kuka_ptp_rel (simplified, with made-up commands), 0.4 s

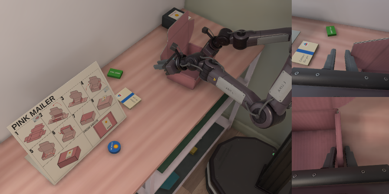R joints 1 5 -28 80 20 -49 8, 521 -117 23, 54 -4 -84, 2 -100 6, 22. L joints 1 18 -25 93 13 -35 21, 599 185 144, 84 1 -54, 1 -100 0, 22. Torso joints 931. Base. Camera 108 1020 1076, 36 -53 -77, -83 -56 0

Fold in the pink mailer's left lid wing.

R: PTP_REL {A1 -0.05, A2 0.03, A3 0.08, A4 0.06, A5 -0.10, A6 0.01, A7 0.03}
L: PTP_REL {A1 -6.05, A2 0.52, A3 -3.99, A4 7.43, A5 7.99, A6 -1.13, A7 -4.04}
